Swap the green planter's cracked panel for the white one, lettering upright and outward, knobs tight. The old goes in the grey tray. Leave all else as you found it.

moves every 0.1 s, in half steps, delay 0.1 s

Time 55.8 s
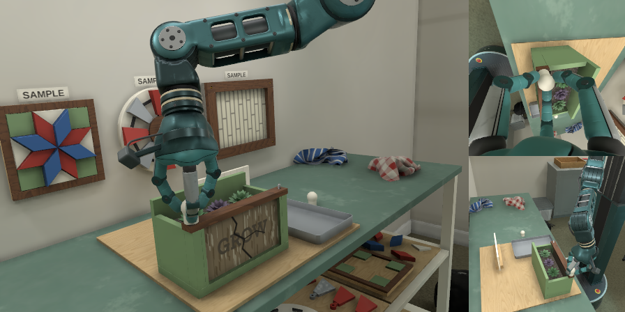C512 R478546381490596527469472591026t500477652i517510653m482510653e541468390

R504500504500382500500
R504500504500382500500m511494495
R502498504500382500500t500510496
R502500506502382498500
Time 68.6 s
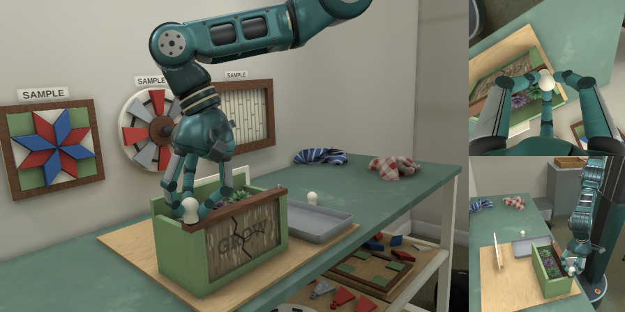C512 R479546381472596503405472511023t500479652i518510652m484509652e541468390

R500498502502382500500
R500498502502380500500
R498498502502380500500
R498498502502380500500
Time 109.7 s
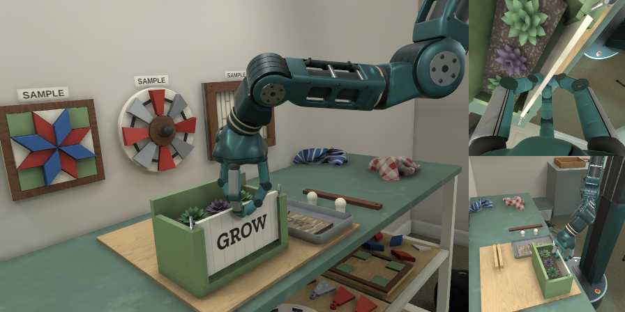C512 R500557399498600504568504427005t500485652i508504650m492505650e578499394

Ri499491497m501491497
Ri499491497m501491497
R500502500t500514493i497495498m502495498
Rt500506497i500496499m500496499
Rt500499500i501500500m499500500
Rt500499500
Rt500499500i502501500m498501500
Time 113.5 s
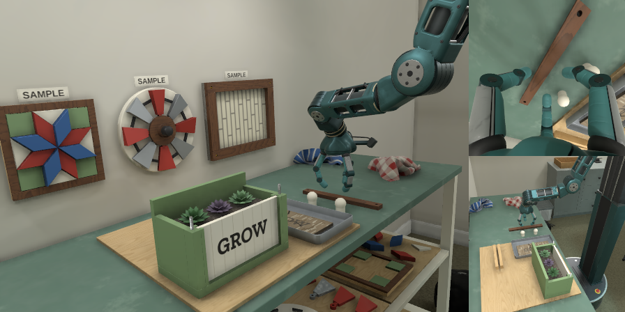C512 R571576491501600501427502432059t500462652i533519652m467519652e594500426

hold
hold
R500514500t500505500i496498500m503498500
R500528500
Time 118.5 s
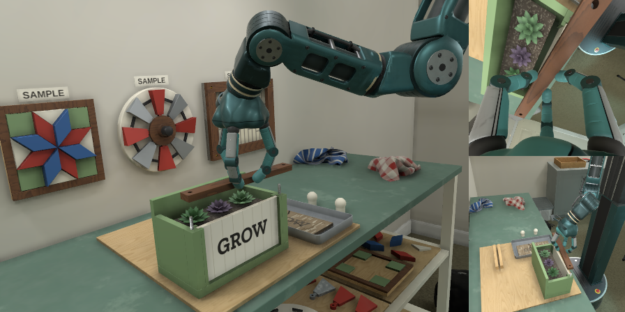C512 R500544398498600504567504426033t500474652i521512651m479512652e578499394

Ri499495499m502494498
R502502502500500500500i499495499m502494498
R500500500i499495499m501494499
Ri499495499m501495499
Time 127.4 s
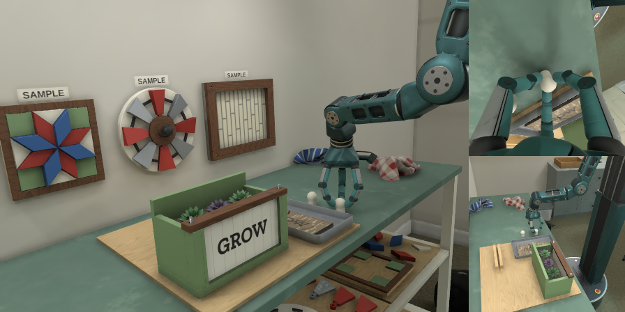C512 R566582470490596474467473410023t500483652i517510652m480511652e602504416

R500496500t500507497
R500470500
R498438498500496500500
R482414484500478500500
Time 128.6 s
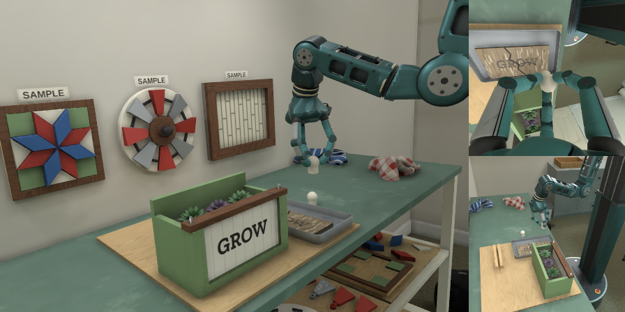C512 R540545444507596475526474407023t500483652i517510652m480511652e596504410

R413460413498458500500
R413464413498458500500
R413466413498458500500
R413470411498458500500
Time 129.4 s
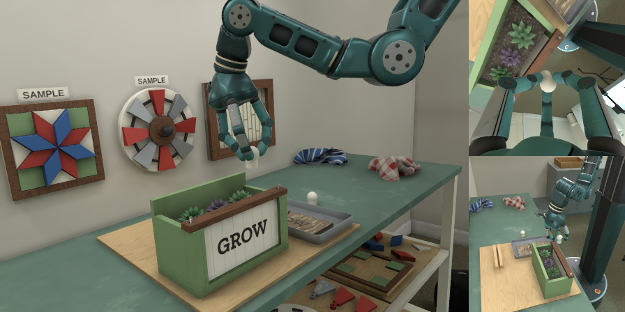C512 R500530403524596485580472447023t500483652i517510652m480511652e563491401

R413494409500452502500i489496495
R415506413498448502500i489496495
R423520423498446502500i489496495
R447534447500454502500i489496495
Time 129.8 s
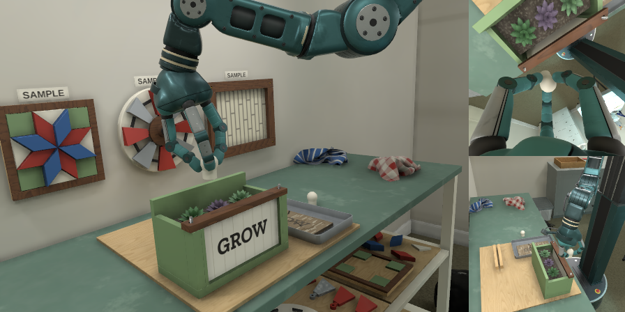C512 R482531384528596495594471482023t500483652i517510652m480511652e548477392

R472542474500468502500i489496495
R490530494498484502500i489496495
Ri489496495
Ri489496495m512494495
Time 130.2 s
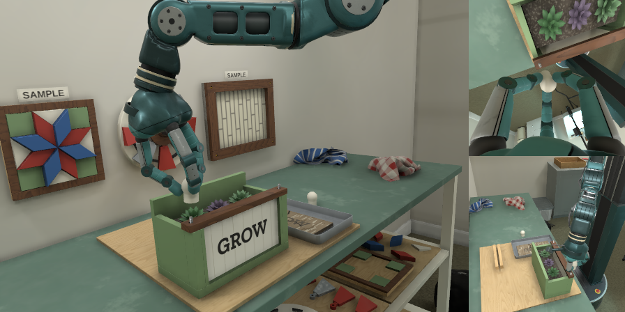C512 R478537381529596499596471497023t500483652i517510652m480511652e544472390

R500502502500500502500i489496495m512494495
Ri489496495m512494495
Ri489496495m511494495
Ri489496495
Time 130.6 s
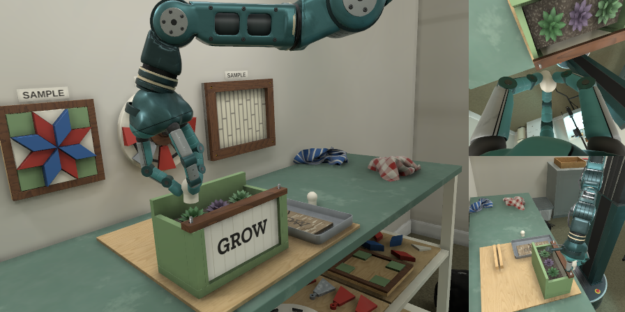C512 R478537381528596499596472497023t500483652i517510652m480511652e545472390

Ri489496495
Ri489496495m512494495
Ri489496495m512494495
R498506500i489496495m512494495
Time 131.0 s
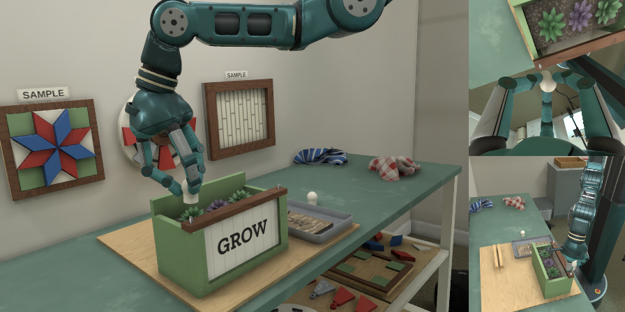C512 R478537381528596499596472497023t500483652i517510652m480511652e545472390

R496522500i489496495m512494494
R494528500i489496495m512494494
R496526500i489496495m512494494
R500520500i489496495m511494495
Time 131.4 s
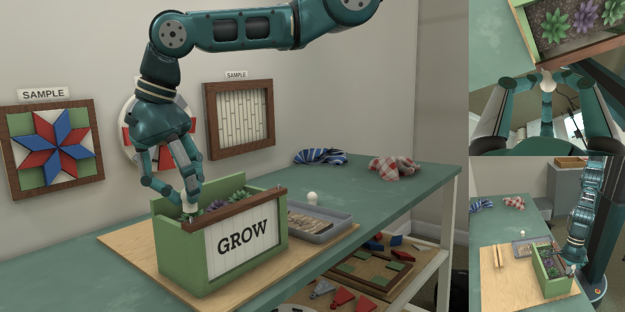C512 R477542381528596499596472497023t500483652i517510652m480511652e543470390

R500516500i489496495m511495495
R500512500i489497495m511494495
R500510500i489497495m511494495
R500508500i489497495
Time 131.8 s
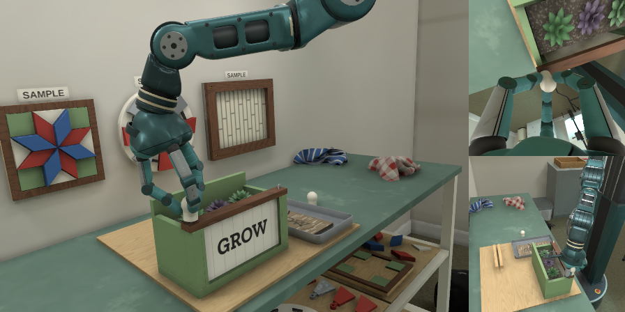C512 R477545381528596499596472497023t500483652i517510652m480511652e542469390

Ri488497495
Ri489497495m511495495
Ri489497495
Ri489497495
Ri489497495
Ri489497495m511495495
R502500500500512500500i489497495m511495495
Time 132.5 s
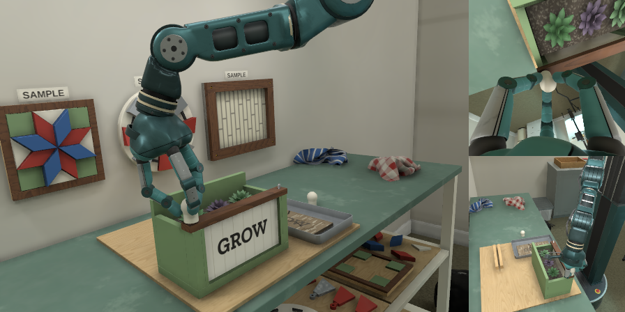C512 R477546381528596499596472497023t500483652i517510652m481511651e541468390

R506500500500534500500i489497495m511495495
R508498500500564500500i489497496
R508498502500594500500i489497496
R508500500500612500500i489497496
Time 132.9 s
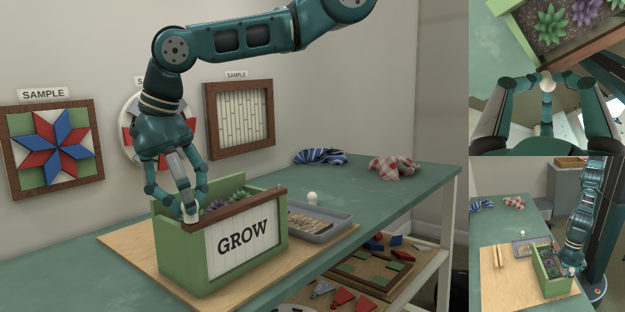C512 R478546381526596492592472473023t500482652i517510652m481511651e543470390

R508500500500618500500i489497496
R506498498500618500500i489497496
R506498498500618500500i489497496
R504500496500618500500i489497496
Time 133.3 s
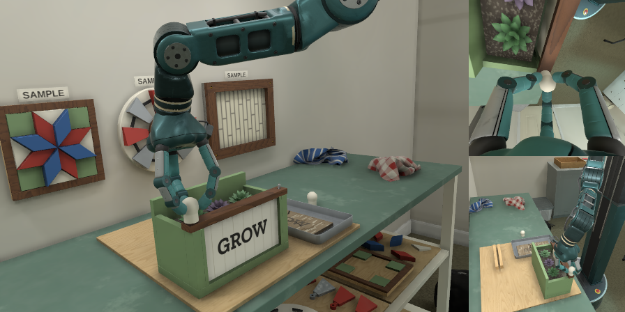C512 R478546382511596474540472413023t500482652i517510652m481511651e542470390

R504498496500618498500i489496496
R502498494500618498500i489496496m510495496
R500500494500618500500i489496496
R498498494500618500500i489496495
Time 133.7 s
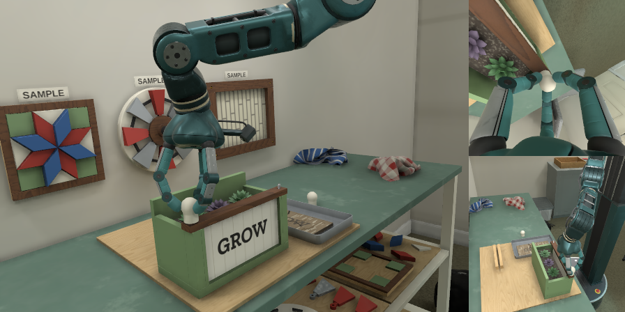C512 R479546381488596475458472414023t500482652i517510652m481511651e541468390

R498498494500616500500i489496495
R496500496500618500500i489496495
R496498496498618500500i489496495
R494498498498618500500i489496495
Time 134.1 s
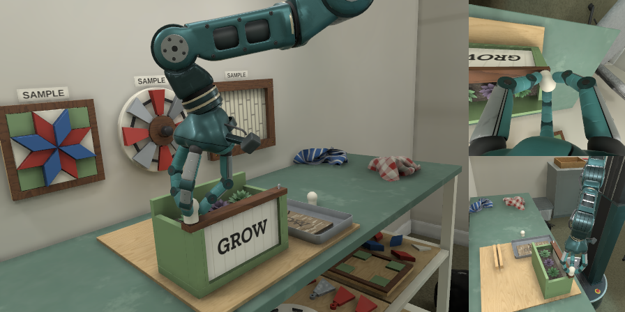C512 R479546380473596494407472477023t500482652i517510652m481511651e541467389

R494500500498618500500i489496495
R494498500500618500500i489496495m509495496
R494498502500618500500i489496495
R494500502498618500500i489496495
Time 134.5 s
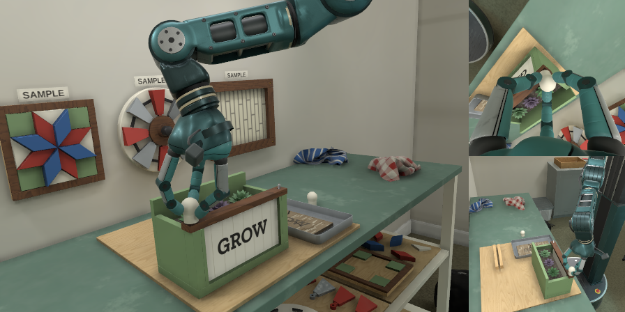C512 R479546380478596517423472557023t500482652i517510652m481511651e541467390

R494500504498620502500i489496495
R496498506500620502500t500509496i490496495
R496500506500618502500i490495495
R498500506500618500500
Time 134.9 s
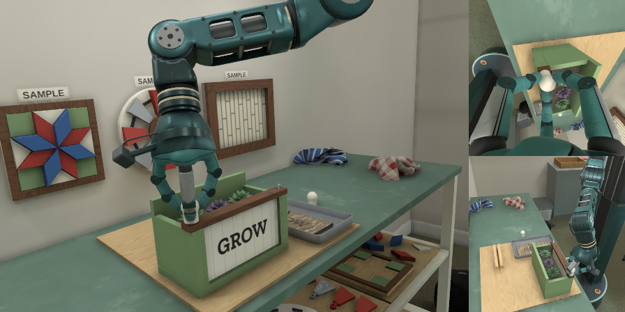C512 R478546380499596528495472596023t500481653i517510652m482511651e542468390

R498500508498618500500
R500500508500618502500
R502500508500618502500
R502500506500592502500
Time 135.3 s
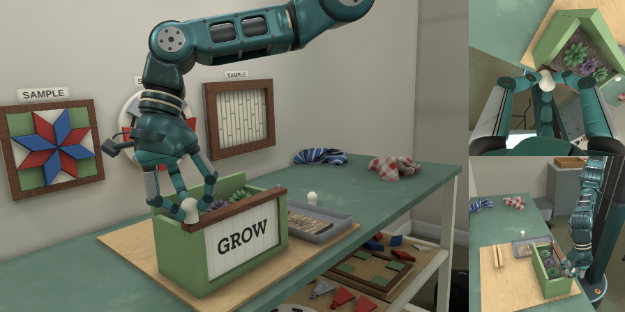C512 R478546380521596519571472565023t500481653i517510651m482511651e542469390

R502500504500546500500
hold
Ri491495497m507494497
Rm507494497
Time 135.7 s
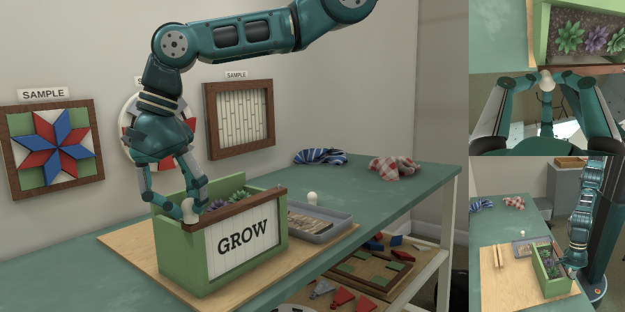C512 R478546381526596508591473530023t500481653i517510651m482511651e542469390

R504500500502494500500t500505498i495497498m504497498
R504502500500484500500t500499500i500500499m501500500
R504502498500458500500i501500500m499500500
R506502498500422500500t500498500i501501500m499501500
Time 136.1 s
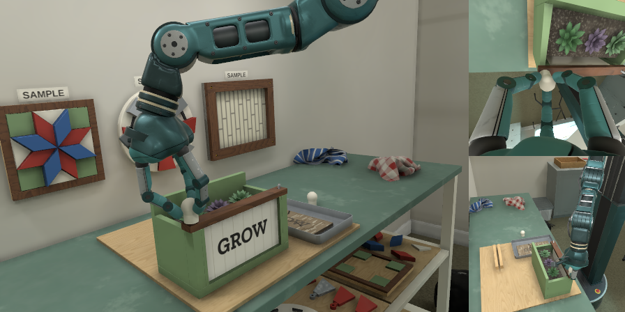C512 R478546381526596510590473535024t500480653i517510652m481511651e542469390

R504502498500398500500t500499500i502501500m498501500
R502500498500390500500
R502498498500390500500t500500499m500500499
R504498500500390500500m502499500
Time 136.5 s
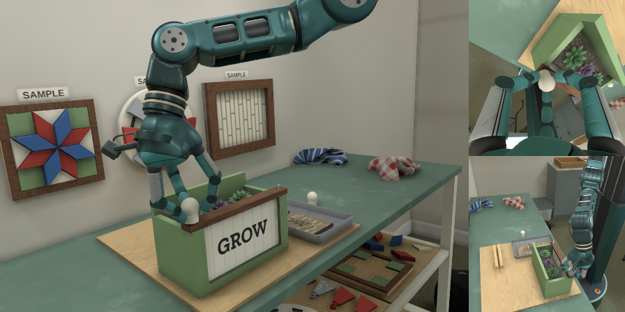C512 R478546380514596525547472584029t500477653i519511652m480512652e542469390

R504498500498388500500
R504500502498388500500
R502500502500390500500i499500500
R502500502502390500500
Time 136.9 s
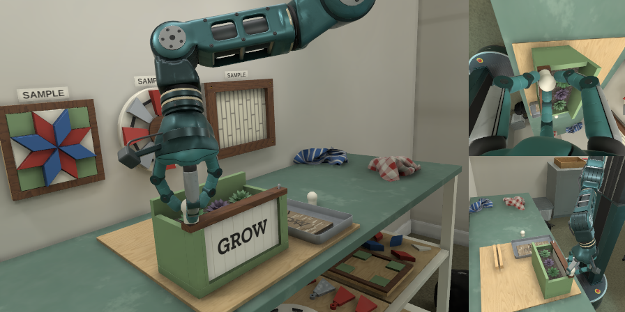C512 R479546380491596526469472591028t500477652i520511652m481511652e542469390

R502498502500390500500
R502498504500390498500
R502500504500390498500
R502500504500390500500
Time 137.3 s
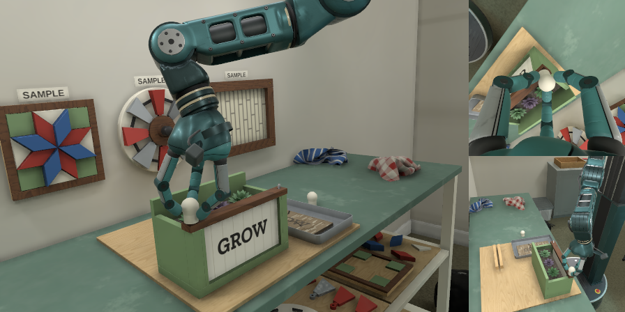C512 R479546381474596511412472539028t500477652i519511652m481511652e540466390

R500498504500390500500
R500500502502390500500
R500500502502388500500
R498500502500388500500
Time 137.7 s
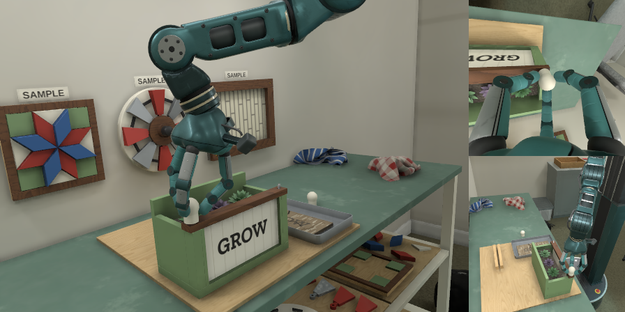C512 R479546381475596489412472461028t500477652i520511652m481511652e540466390

R498500502500390500500i499500499
R498500500500390500500
R498500500500390500500
R496500500500390500500
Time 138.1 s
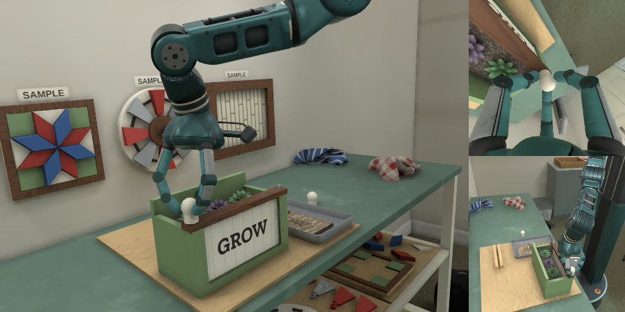C512 R478546381494596472480472406028t500477652i519511651m481511652e541467389

R496500500502390500500m500500499
R496500498500390502500
R498500496500390502500
R498500498500390500500
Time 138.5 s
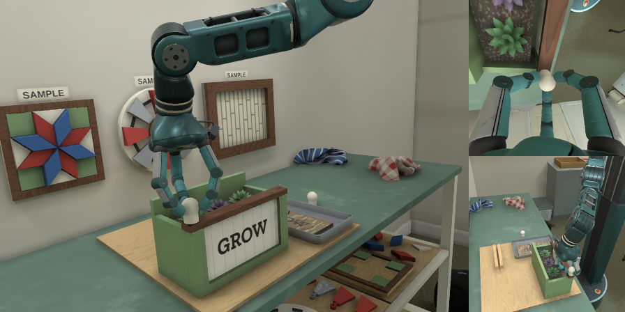C512 R478546381514596476548472417028t500477652i519511651m481511651e542468389

R498500498500390500500
R498500498500388500500
R500500498500414502500
R498500500500458502500
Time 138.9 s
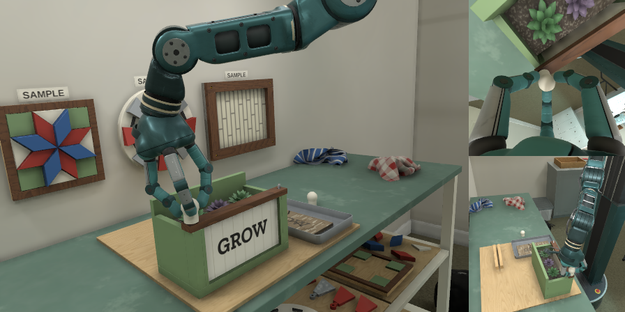C512 R478546381528596494594472480028t500477652i519511651m481511651e542469390

hold
hold
hold
Rm501500500
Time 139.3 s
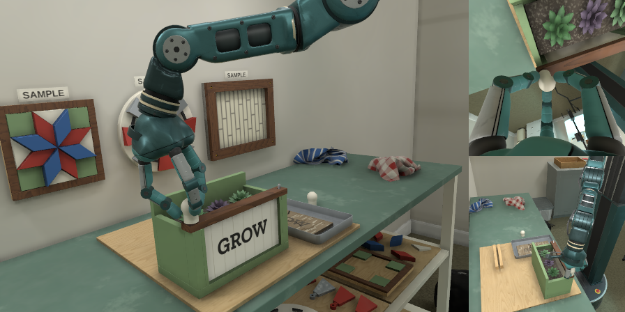C512 R478546381527596499596473497028t500477652i519511651m481511651e543470390

R500500500500506500500t500505500i498499501m497502501
R500500500500514500500
R502498502500540500500t500505500
R504500502500578500500t500501499i498499499m502499500
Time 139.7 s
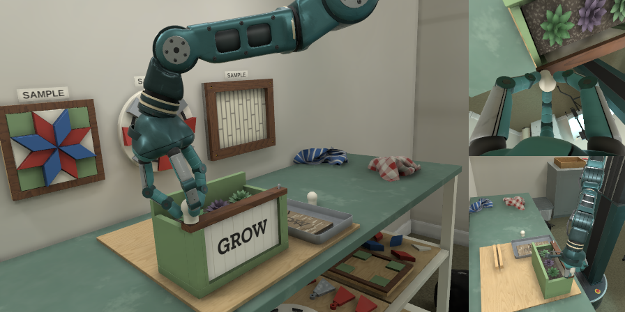C512 R478546381527596495595473483028t500480653i519511652m478512652e543470390

R504500504500604500500t500505497i494497497m507496498
R504500502500610500500t500507496i492496496m509495497
R504500502500610500500i492495496m508495497
R504498500500610500500t500508497i491495496
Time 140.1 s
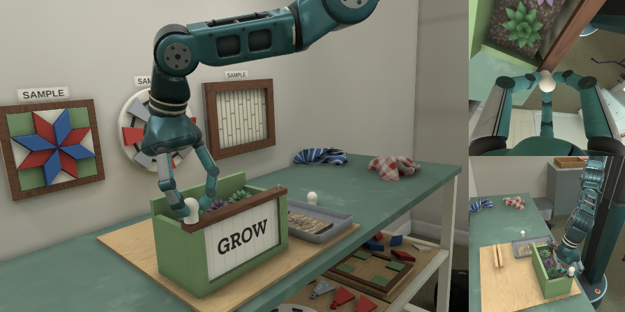C512 R478546381517596479562472426024t500480652i518510652m481511651e543470390

R504498500500612498500
R504498498500612498500m507496497
R504498498500610500500
R504498498500610500500
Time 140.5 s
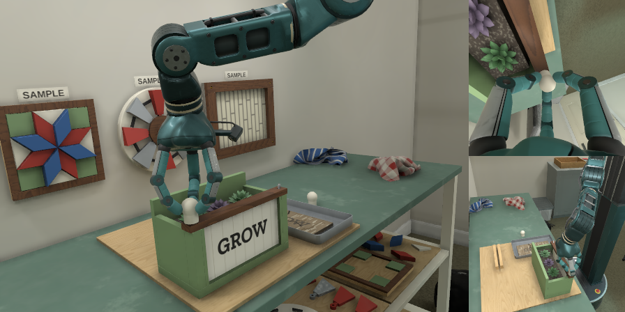C512 R479546381496596473486472405024t500481652i518510652m482511651e541468389

R502498496500610500500
R502498496500610500500
R500498496498610500500
R500498496498612500500
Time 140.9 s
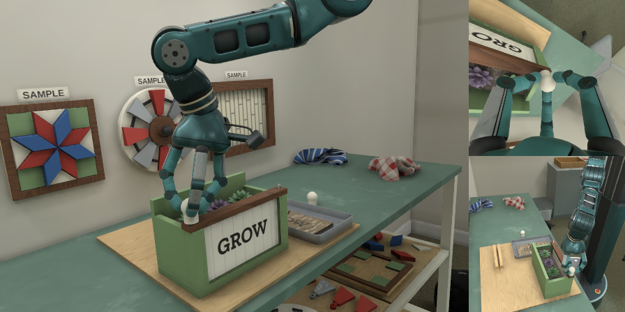C512 R479546381477596485421472446024t500481652i518510652m482511651e541467389

R498498496498612500500
R498498496498612500500
R496498498498610500500
R496500498498610500500
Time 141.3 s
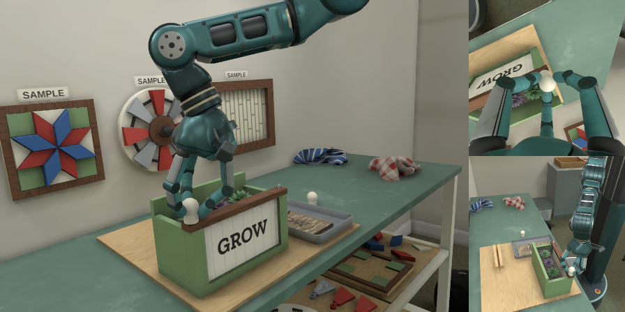C512 R479546380473596507407472522024t500481652i518510652m482511651e540466389

R496498498498612502500
R496498500498612502500
R494500500498612502500
R494500502498612502500i491494495
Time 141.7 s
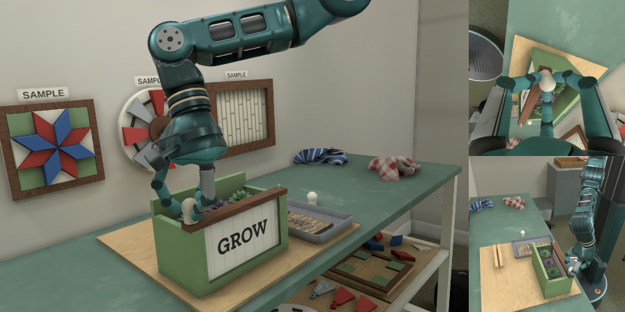C512 R479546380490596526463472588024t500481652i518510652m482510651e541467390

R496500502498612502500
R496500504498612502500
R496500504500612502500
R496500504500612502500
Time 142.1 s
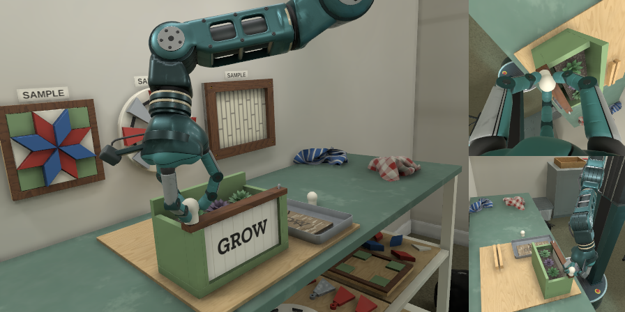C512 R478546380510596526532472591024t500480652i517510651m482510651e542468390

R498500504500612502500i492494496
R498500506500612502500i492494496
R498500504500586502500i492494496m506497497
R500500502500542502500i492493496
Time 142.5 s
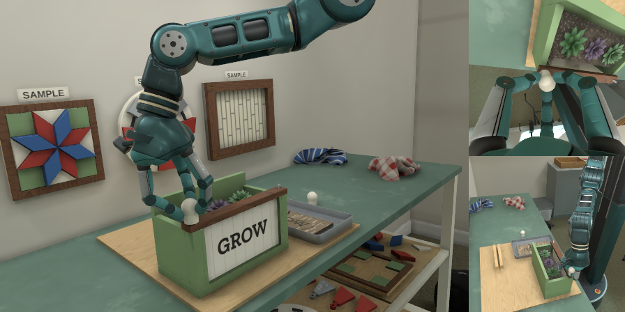C512 R478546380526596511588472539024t500480652i517510651m482510651e542469390

Ri492493496
Rt500507497i493494497m505497498
Rt500508496i492493496m506497497
R502500500500494500500t500504498i496496498m503498499
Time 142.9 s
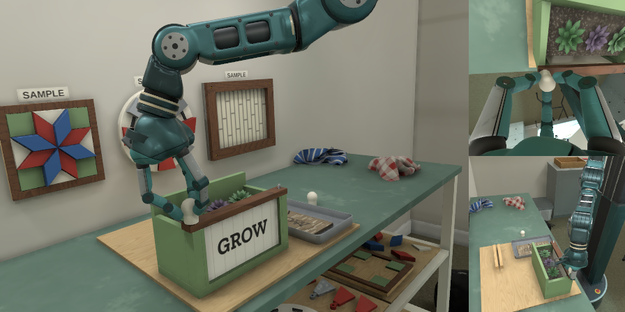C512 R478546380526596508591472530024t500480652i517510651m482510651e542469390

R502500500500484500500t500500501i499500500m501500500
R502500498500458500500t500499500i501500500m499500500
R504500498500422500500t500498500i501501500m498501500
R504500496500398500500i501501500
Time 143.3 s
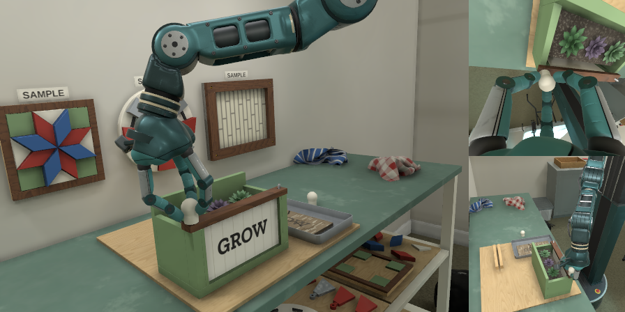C512 R478546380524596515582472550026t500478653i519511652m481511651e542469390

R502500496500390500500
R502498498500390500500m501499500
R504498500500390500500i500500499
R504500500498390500500
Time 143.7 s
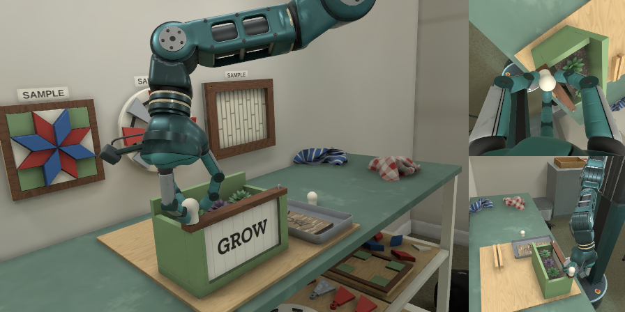C512 R479546380506596528519472594028t500478653i520511652m481511651e542469390

R504500502498390500500
R502498504500390500500
R502500504500390500500
R502498502500390500500
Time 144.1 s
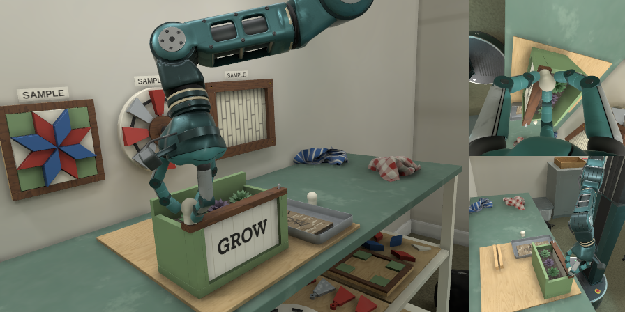C512 R479546380483596522443472577028t500477653i520511651m481511651e541468390

R502498502500390500500i499499501
R502500502502388500500
R502500504502388500500i499499500
R500498502500390498500
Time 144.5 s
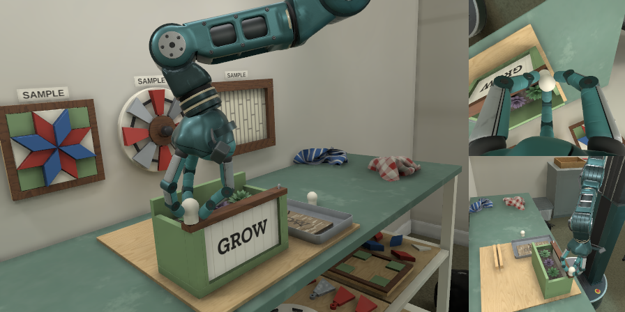C512 R479546381472596503405472509028t500477653i519511652m481511651e541467390

R500498502500390498500
R498500502500390500500
R498500502500390500500
R498500502502390500500
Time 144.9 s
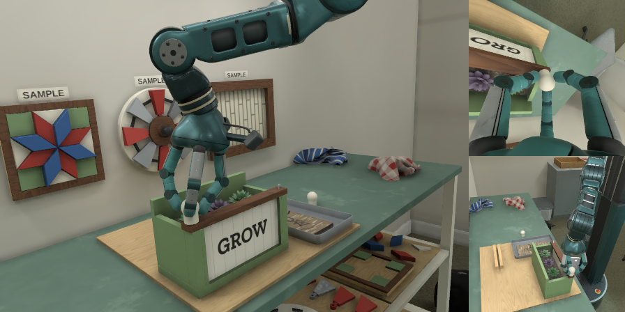C512 R479546381479596481429472436027t500477653i519511651m481511651e540466390

R498500500500390500500
R498500500500390500500
R496500500500388502500
R496500498500388502500
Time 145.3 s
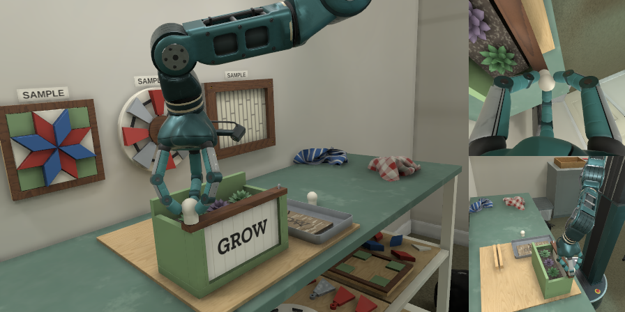C512 R478546381500596472500472404027t500477653i519511651m481511651e541467389

R498500498500390500500
R498500498502390500500
R498500498500390500500
R498502496500390500500
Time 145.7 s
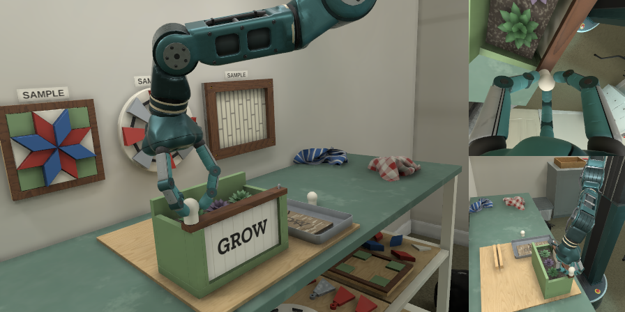C512 R478546381521596482571472436027t500477653i519511651m481511651e542469389

R498500496500390502500
R498500498500414502500
R498500500500458502500
hold
